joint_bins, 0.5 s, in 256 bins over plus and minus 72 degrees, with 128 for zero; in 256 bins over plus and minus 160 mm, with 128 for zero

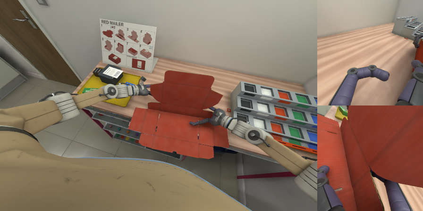R joints 37 25 -70 54 -10 27 101, 498 -93 930, 48 81 -33, 84 -32 43, 70, tips 0 -98 129, 0 -11 131. L joints 35 30 -56 58 -14 17 135, 553 165 957, 64 -68 -36, -69 -71 12, 60, tips 0 99 128, 0 22 97. Torso joints 673. Base. Head 17 57. Camera 81 22 1529, 51 16 -84, 29 -96 0

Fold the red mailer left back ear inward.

128 124 127 119 128 133 127 107 128 140 140 128 124 117 128 128 128 127 128 128 128 114 128 127 131 128 128 128 128 128 128 128 128 128
